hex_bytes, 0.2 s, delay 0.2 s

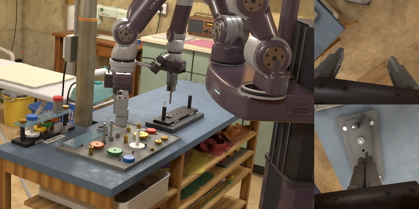R 105 556 2097, 0 100 -1, -86 1 51, 6. L -64 437 1324, 0 100 0, 13 0 -99, 94. Base. Camera 712, 2 29 96, 100 -8 0

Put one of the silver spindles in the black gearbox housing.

6E07C6864800800800FFF8078017FD800800800000800800800
